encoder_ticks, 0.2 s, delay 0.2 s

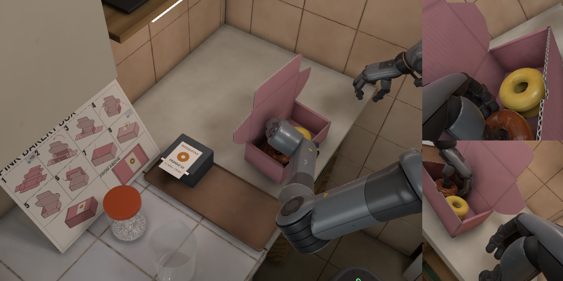R joints -16 13 -12 128 21 -73 -15, 436 -198 1049, 0 1 -100, 87 49 1, 28, tips 17 24 124, 25 69 124, 6 68 125, -13 40 67. L joints 27 42 -68 90 21 -26 34, 538 71 935, 8 -8 -99, -75 65 -12, 29, tips 16 -24 123, 26 -70 125, 6 -70 124, -13 -40 67. Torso joints 903. Base. Camera 31 783 1995, 48 -41 -78, -65 -76 1
1863,2195,1915,3503,2282,1213,1873,28,17,24,124,25,69,124,6,68,125,-13,40,67,2359,2524,1279,3078,2283,1758,2429,29,16,-24,123,26,-70,125,6,-70,124,-13,-40,67,903,0,0,2048

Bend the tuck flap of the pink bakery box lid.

1863,2195,1915,3503,2282,1213,1873,27,17,24,123,26,69,124,6,68,124,-13,40,67,2362,2534,1281,3096,2289,1747,2431,33,16,-22,123,26,-72,125,6,-71,124,-13,-40,67,904,0,0,2048
